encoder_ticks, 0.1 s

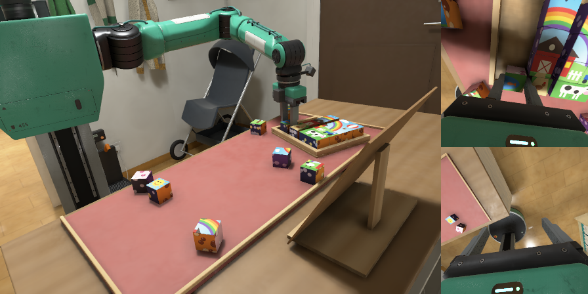R joints 116 45 -90 107 -67 102 -116, 515 -199 330, 0 0 -100, 0 -100 0, 110. L joints 68 100 -81 105 90 -77 90, 381 637 53, -2 1 -100, 100 -9 -2, 39. Torso joints 586. Base. Camera 1077 72 385, -83 38 -41, 46 88 -11
3366,2556,1024,3260,1287,3207,732,110,2817,3191,1128,3247,3072,1167,3075,39,586,0,0,2048

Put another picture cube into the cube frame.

3366,2556,1024,3260,1287,3207,733,110,2815,3187,1128,3244,3072,1168,3076,49,586,0,0,2048
